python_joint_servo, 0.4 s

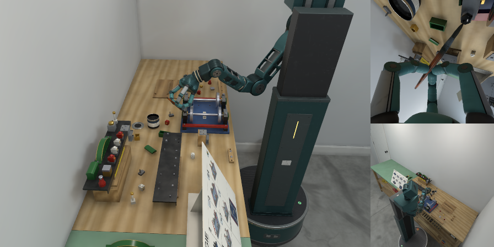R joints -115 32 95 -20 -68 -98, -203 570 158, -61 50 -61, -64 -77 0, 5, tips 0 -16 137, 7 4 137, -7 4 137. Torso joints 669. Base. Camera -1317 496 854, 81 2 -58, 3 -100 1
arm.servo_j([-2.009, 0.555, 1.655, -0.356, -1.181, -1.713])
arm.gripper.move(0.005)
arm.move_thumb(0.000, -0.016, 0.137)
arm.move_index(0.007, 0.004, 0.137)
arm.move_middle(-0.007, 0.004, 0.137)
torso.move(0.669)
base.move(0.000, 0.000, 0.000)

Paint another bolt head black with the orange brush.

arm.servo_j([-2.001, 0.528, 1.768, -0.338, -1.260, -1.750])
arm.gripper.move(0.000)
arm.move_thumb(0.000, -0.012, 0.134)
arm.move_index(0.002, 0.001, 0.133)
arm.move_middle(-0.001, 0.001, 0.133)
